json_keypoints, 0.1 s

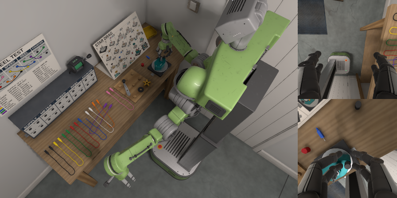R 479 -268 84, 0 0 -100, -54 -84 0, 23, tips 18 -19 146, 18 19 146, -18 20 146, -18 -20 146. L 151 567 190, 1 -1 -100, 100 0 1, 126, tips 18 74 147, 18 -74 147, -18 -74 147, -18 74 147. Base. Camera -26 639 1309, 26 -39 -88, -79 -62 4
{"right": {"points": [478.5, -267.5, 203.5, 490.4, -249.9, 83.5, 467.5, -285.7, 83.5], "thumb": [18.2, -19.4, 146.3], "index": [18.4, 19.1, 146.3], "middle": [-18.4, 19.6, 146.3], "ring": [-18.4, -19.7, 146.3]}, "left": {"points": [149.7, 567.4, 309.9, 223.6, 566.8, 190.5, 77.5, 566.6, 189.4], "thumb": [18.4, 74.0, 146.6], "index": [18.4, -74.1, 146.5], "middle": [-18.4, -74.1, 146.5], "ring": [-18.4, 74.1, 146.5]}, "base": [0.0, 0.0, 0.000]}

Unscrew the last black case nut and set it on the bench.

{"right": {"points": [472.4, -273.6, 203.1, 491.4, -263.7, 83.1, 453.9, -284.9, 83.1], "thumb": [18.2, -20.1, 146.5], "index": [18.4, 19.4, 146.4], "middle": [-18.4, 19.7, 146.7], "ring": [-18.4, -20.6, 146.8]}, "left": {"points": [150.0, 567.3, 310.0, 223.9, 566.7, 190.6, 77.8, 566.4, 189.5]}}
